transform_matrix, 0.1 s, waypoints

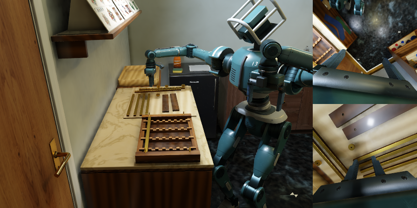R 258 -644 118, 0 0 -100, 77 63 1, 39. L 410 281 300, -1 0 -100, 0 100 0, 110. Base. Camera 1290 758 708, -56 -73 -39, -78 62 -4
right matrix: -0.634 0.773 0.004 0.258 0.773 0.634 0.004 -0.644 0.000 0.006 -1.000 0.118; gripper: 0.039
left matrix: -1.000 0.001 -0.005 0.410 0.001 1.000 0.002 0.281 0.005 0.002 -1.000 0.300; gripper: 0.110
base: 0.000 0.000 0.000

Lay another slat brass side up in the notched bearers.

right matrix: -0.760 0.650 0.001 0.204 0.650 0.760 -0.004 -0.729 -0.003 -0.002 -1.000 0.118
left matrix: -1.000 0.000 0.000 0.411 0.000 1.000 0.000 0.282 0.000 0.000 -1.000 0.300
